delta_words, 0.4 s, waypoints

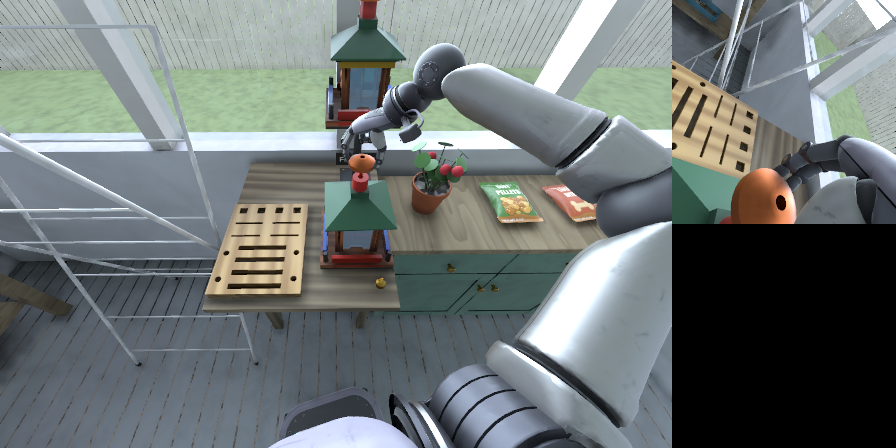R 55 315 426, -1 100 -1, -88 0 48, 49, tips 13 8 104, 20 70 105, 6 70 105, -8 36 47. Base. Head -15 51. Camera 1439, 0 78 63, 100 0 0

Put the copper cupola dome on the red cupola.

R right 4 down 14 away 29 cw 1 close 14t501515499i499492499m500493499r500500500 B500500500
